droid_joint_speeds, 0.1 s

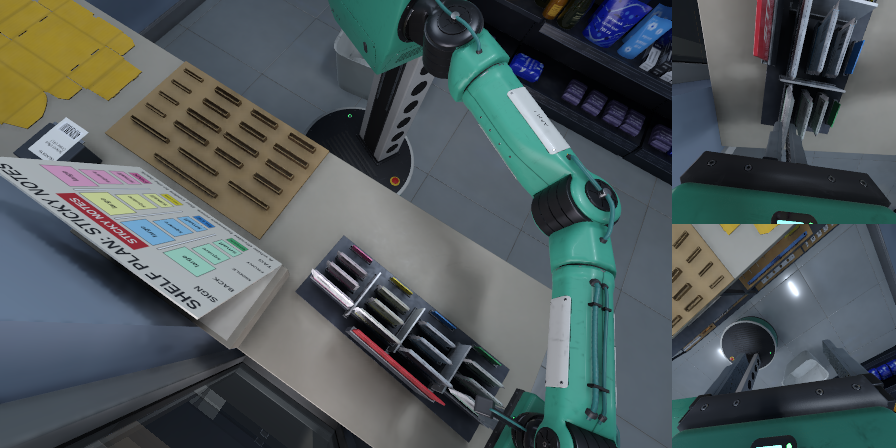R joints 153 82 -118 119 -65 115 -139, 378 -439 340, 0 0 -100, 0 -100 0, 110. L joints 70 88 -61 51 84 -96 -109, 380 894 149, 0 0 -100, -94 -33 0, 7. Torso joints 581. Base. Camera 591 595 795, -23 -24 -94, -86 51 8

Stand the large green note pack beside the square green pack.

[0.00, 0.00, 0.00, 0.00, 0.00, 0.00, 0.00, 0.00, -0.06, 0.02, -0.04, 0.03, 0.07, 0.07, 0.01, 1.00, 0.000, 0.000, 0.000, 0.00]
